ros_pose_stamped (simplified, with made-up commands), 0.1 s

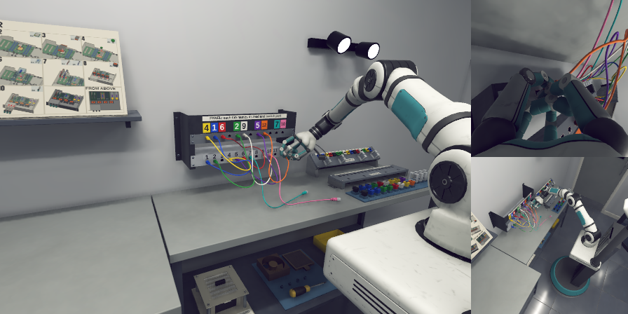R 762 -131 1011, 30 67 -68, 5 70 71, 10, tips 0 0 135, -14 5 115, 7 15 140, -9 20 143, 21 8 90. Base. Camera -106 509 1308, 88 -40 -27, -41 -91 2
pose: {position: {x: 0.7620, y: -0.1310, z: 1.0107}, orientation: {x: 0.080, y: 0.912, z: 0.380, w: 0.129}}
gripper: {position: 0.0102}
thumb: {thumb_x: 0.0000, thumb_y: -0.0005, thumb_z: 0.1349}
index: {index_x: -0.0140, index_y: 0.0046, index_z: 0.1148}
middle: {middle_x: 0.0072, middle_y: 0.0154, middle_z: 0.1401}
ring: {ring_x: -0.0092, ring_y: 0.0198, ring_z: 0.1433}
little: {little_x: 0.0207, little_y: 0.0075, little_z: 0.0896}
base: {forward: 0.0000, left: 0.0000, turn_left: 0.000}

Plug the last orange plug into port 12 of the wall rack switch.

pose: {position: {x: 0.7641, y: -0.1301, z: 1.0102}, orientation: {x: 0.082, y: 0.916, z: 0.375, w: 0.118}}
gripper: {position: 0.0000}
thumb: {thumb_x: 0.0000, thumb_y: 0.0139, thumb_z: 0.1209}
index: {index_x: -0.0192, index_y: 0.0058, index_z: 0.1066}
middle: {middle_x: 0.0045, middle_y: 0.0021, middle_z: 0.1337}
ring: {ring_x: -0.0059, ring_y: 0.0038, ring_z: 0.1350}
little: {little_x: 0.0202, little_y: 0.0069, little_z: 0.0935}
base: {forward: 0.0002, left: -0.0001, turn_left: 0.000}
